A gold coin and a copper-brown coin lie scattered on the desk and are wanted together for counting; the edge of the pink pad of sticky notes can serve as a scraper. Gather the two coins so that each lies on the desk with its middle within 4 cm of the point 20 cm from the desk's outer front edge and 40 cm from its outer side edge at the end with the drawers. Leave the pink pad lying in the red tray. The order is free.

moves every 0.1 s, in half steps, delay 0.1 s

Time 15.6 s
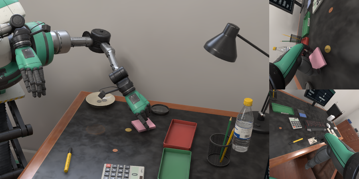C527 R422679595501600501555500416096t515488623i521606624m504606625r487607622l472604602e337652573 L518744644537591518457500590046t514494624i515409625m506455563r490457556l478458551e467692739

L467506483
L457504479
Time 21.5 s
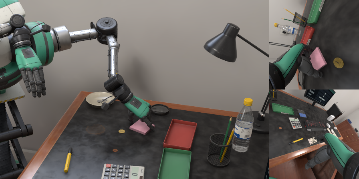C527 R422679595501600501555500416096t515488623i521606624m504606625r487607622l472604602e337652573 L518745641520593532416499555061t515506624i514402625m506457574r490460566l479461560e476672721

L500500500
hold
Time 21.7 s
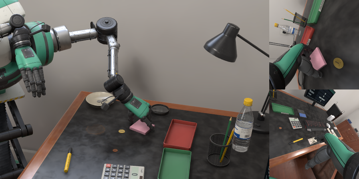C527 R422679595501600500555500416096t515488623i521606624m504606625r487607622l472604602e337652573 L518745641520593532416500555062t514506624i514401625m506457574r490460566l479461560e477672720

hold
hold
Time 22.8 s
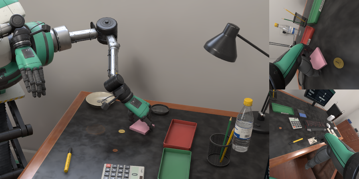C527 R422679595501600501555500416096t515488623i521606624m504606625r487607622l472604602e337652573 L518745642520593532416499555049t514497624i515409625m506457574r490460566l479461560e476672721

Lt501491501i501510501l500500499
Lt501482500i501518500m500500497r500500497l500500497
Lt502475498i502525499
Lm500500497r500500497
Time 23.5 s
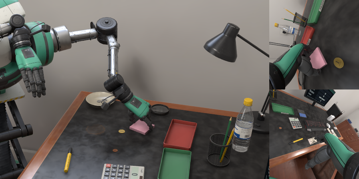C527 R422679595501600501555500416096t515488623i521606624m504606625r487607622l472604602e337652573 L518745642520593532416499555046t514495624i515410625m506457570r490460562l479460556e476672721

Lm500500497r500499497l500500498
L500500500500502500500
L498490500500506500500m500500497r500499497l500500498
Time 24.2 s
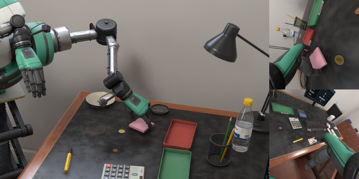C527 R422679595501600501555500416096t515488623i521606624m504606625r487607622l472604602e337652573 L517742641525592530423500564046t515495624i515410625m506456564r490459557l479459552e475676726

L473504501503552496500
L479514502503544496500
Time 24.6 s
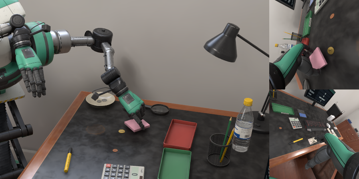C527 R422679595501600501555500416096t515488623i521606624m504606625r487607622l472604602e337652573 L512742641536591521449500586047t515495624i515410625m506455563r490458556l478458552e469691736

hold
hold
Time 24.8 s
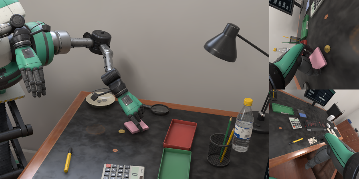C527 R422679595501600501555500416096t515488623i521606624m504606625r487607622l472604602e337652573 L512744641538591519456500590047t515495624i515410625m506455563r490458556l478458552e467693738

hold
L494502499
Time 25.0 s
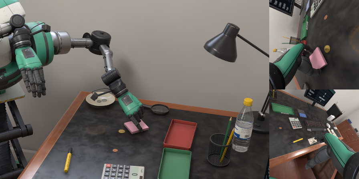C527 R422679595501600501555500416096t515488623i521606624m504606625r487607622l472604602e337652573 L511744641538591518457500590047t515495624i515410625m506455563r490458556l478458552e467693738

L487508495
L476510489
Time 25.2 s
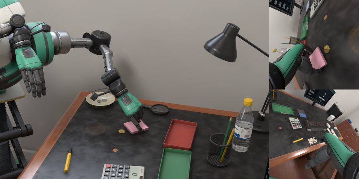C527 R422679595501600501555500416096t515488623i521606624m504606625r487607622l472604602e337652573 L511745641538591518456500590047t515495624i515410625m506455563r490458556l478458552e467693738

L465506483
L452504476
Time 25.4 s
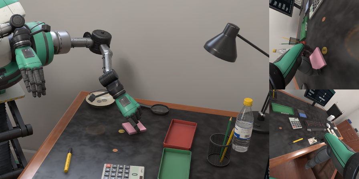C527 R422679595501600500555500416096t515488623i521606624m504606625r487607622l472604602e337652573 L508745640538591518456501590047t513495624i515410625m506455563r490458556l478458552e468692737

L442504472
L439502469
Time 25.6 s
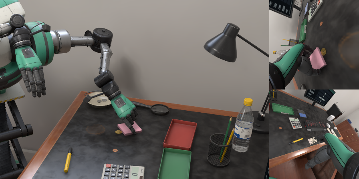C527 R422679595501600500555500416096t515488623i521606624m504606625r487607622l472604602e337652573 L503745637538591518456501590047t512495624i515410625m506455563r490458556l478458552e470690735

L436502471
L436502471
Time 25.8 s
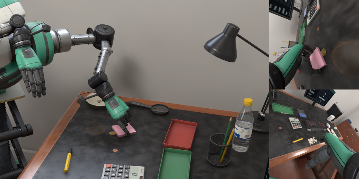C527 R422679595501600500555500416096t515488623i521606624m504606625r487607622l472604602e337652573 L497745634538591518456500590047t513495624i515410625m506455563r490458556l478458552e472684732

L437502469
L441502470t505476499r499499499l500500499
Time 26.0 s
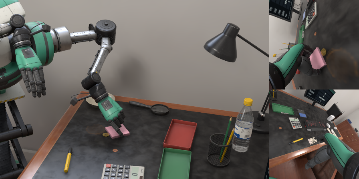C527 R422679595501600500555500416096t515488623i521606624m504606625r487607622l472604602e337652573 L491745631538590518456500590047t513495624i515410625m506455563r490458556l478458552e475677727

L444502474
L455502481
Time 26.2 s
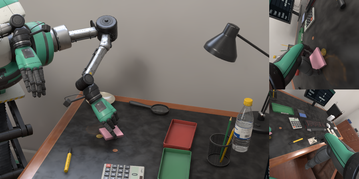C527 R422679595501600500555500416096t515488623i521606624m504606625r487607622l472604602e337652573 L485745628539590519456500590047t513495624i515410625m506455563r490457556l478458551e476670720

L466502485
L480502490
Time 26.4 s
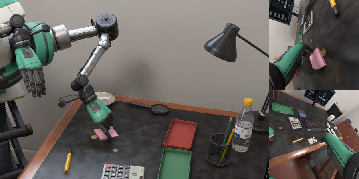C527 R422679595501600500555500416096t515488623i521606624m504606625r487607622l472604602e337652573 L481745626538590519456500590047t513495624i515410625m506455563r489457556l478458551e477666714

hold
hold
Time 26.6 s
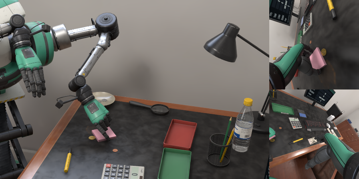C527 R422679595501600500555500416096t515488623i521606624m504606625r487607622l472604602e337652573 L479745625538590519456500590047t513495624i515411625m506455563r489457556l478458551e477664711

hold
L500484500500502502500t506475498
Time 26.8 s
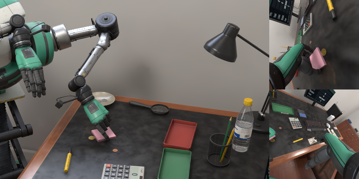C527 R422679595501600500555500416096t515488623i521606624m504606625r487607622l472604602e337652573 L479745625538590519456500590047t513495624i515410625m506455563r489457556l478458551e478664711

L503468495500508502500
L517456477498528500500
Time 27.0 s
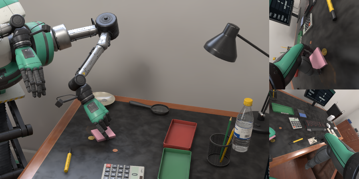C527 R422679595501600501555500416096t515488623i521606624m504606625r487607622l472604602e337652573 L479743625538591518457500590047t517496624i515411625m506455563r489457556l478458551e477664712

L531462459498546498500t500475498i501524499
L542476445500556500500
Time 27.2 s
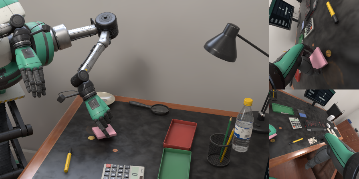C527 R422679595501600501555500416096t515488623i521606624m504606625r487607622l472604602e337652573 L481739622540591513468500595047t518495624i515410625m506455563r489457556l478458551e477665715

L545490438500560500500
L548498436500562500500
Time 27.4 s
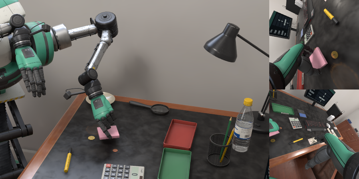C527 R422679595501600500555500416096t515488623i521606624m504606625r487607622l472604602e337652573 L485737616541591505488500599047t517495624i514410625m506455563r489457556l478458551e476665717

L547500438500560500500e500466457
L544498444498552500500t499476498e500468449
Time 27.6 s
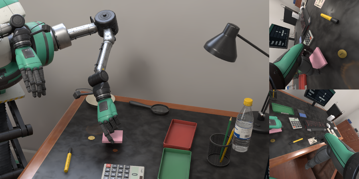C527 R422679595501600500555500416096t515488623i521606624m504606625r487607622l472604602e337652573 L490738609542591497510499600047t517495624i514410625m506455563r489457556l478458551e476662714

L539498449498546500500e506496458
L538500453498542500500
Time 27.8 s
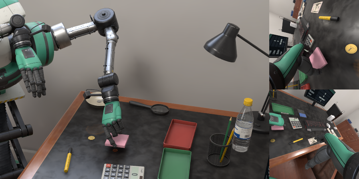C527 R422679595501600500555500416096t515488623i521606624m504606625r487607622l472604602e337652573 L494737603541591489527499596047t516495624i514410625m506455563r489457556l478458551e476658709

L538508455498544502500
L538518455498546502500
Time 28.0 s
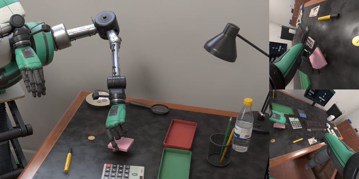C527 R422679595501600500555500416096t515488623i521606624m504606625r487607622l472604602e337652573 L498737598539591483541499591047t515495624i514410625m506455563r489457556l478458551e478660705

L528528465498542502500
L514534480498530500500
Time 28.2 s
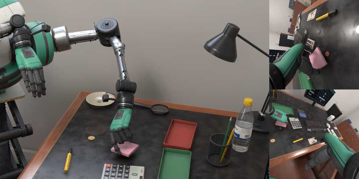C527 R422679595501600500555500416096t515488623i521606624m504606625r487607622l472604602e337652573 L502740593535591477555500583047t515495624i514410625m506455563r489457556l478458551e479667701

L503530495498516500500
hold
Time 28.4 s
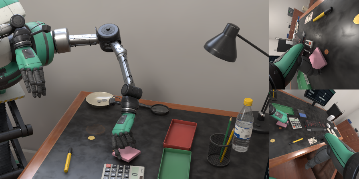C527 R422679595501600501555500416096t515488623i521606624m504606625r487607622l472604602e337652573 L503744591532591474562500578047t515495624i514410625m506455563r489457556l478458551e480671697

hold
hold
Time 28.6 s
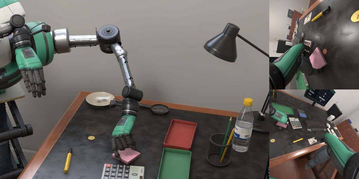C527 R422679595501600500555500416096t515488623i521606624m504606625r487607622l472604602e337652573 L503744591532591473563501577047t515495624i514410625m506455563r489457556l478458551e480673697

Lt499476498i503525498
L495502503
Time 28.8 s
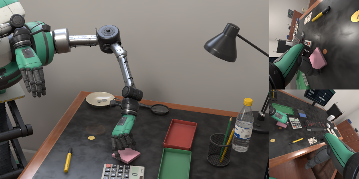C527 R422679595501600501555500416096t515488623i521606624m504606625r487607622l472604602e337652573 L503744591532591473563501577047t515495624i514410625m506455563r489457556l478458551e480673697

L488508510
L478508518
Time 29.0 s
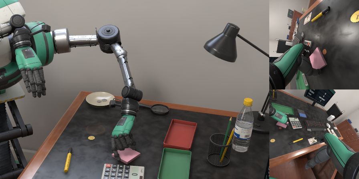C527 R422679595501600501555500416096t515488623i521606624m504606625r487607622l472604602e337652573 L502745592532591473563501577047t514495624i515410625m506455563r489457556l478458551e480673697

L470508527500502500500
L461506533t504476499
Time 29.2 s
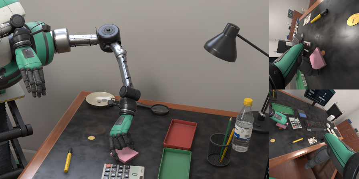C527 R422679595501600501555500416096t515488623i521606624m504606625r487607622l472604602e337652573 L500745594532591472563501577047t512495624i515410625m506455563r489457556l478458551e480673699

L453504540
L449504543502502500500
